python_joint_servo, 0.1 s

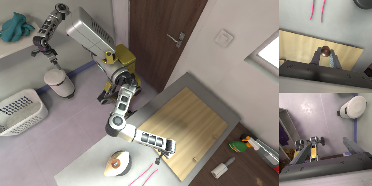R joints -10 112 19 124 -68 84 -142, 328 -332 961, 0 0 -100, 0 -100 0, 110. L joints 115 32 89 97 70 76 -125, 120 634 909, 0 0 -100, 2 -100 0, 28. Torso joints 326. Base. Camera 322 554 1827, -35 -30 -89, -76 64 8
right.servo_j([-0.182, 1.960, 0.329, 2.160, -1.180, 1.466, -2.474])
right.gripper.move(0.110)
left.servo_j([2.001, 0.555, 1.552, 1.688, 1.227, 1.326, -2.184])
left.gripper.move(0.028)
torso.move(0.326)
base.move(0.000, 0.000, 0.000)

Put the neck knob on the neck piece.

right.servo_j([-0.172, 1.953, 0.325, 2.165, -1.183, 1.471, -2.472])
left.servo_j([2.003, 0.557, 1.549, 1.690, 1.227, 1.326, -2.188])
left.gripper.move(0.000)
base.move(0.032, 0.000, 0.015)
